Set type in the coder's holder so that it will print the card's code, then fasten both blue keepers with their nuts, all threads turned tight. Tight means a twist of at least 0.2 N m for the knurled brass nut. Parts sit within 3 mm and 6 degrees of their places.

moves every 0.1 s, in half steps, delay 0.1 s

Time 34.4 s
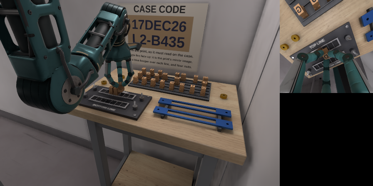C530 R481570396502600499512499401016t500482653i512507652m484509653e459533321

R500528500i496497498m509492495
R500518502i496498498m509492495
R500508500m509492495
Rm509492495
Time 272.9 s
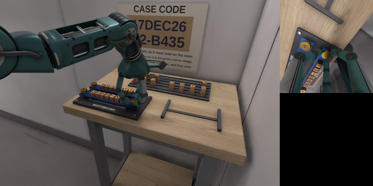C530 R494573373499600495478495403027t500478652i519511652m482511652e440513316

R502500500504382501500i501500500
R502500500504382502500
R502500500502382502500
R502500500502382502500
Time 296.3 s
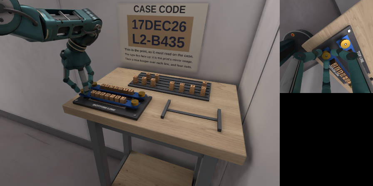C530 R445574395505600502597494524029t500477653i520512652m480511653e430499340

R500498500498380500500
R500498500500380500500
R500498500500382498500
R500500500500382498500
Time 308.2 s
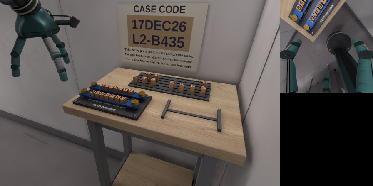C530 R434542367500600500478500402148t500415653i573542653m426542653e408520298

hold
hold
hold
hold
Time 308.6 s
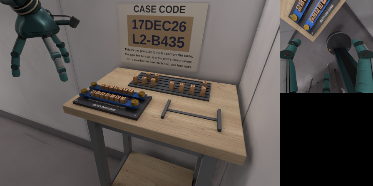C530 R434542367500600500478500402148t500416652i573542653m426542653e408520298

hold
hold
hold
hold
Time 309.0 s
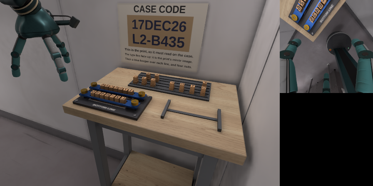C530 R434542367500600500478500402148t500416652i573542653m426542653e408520299

done
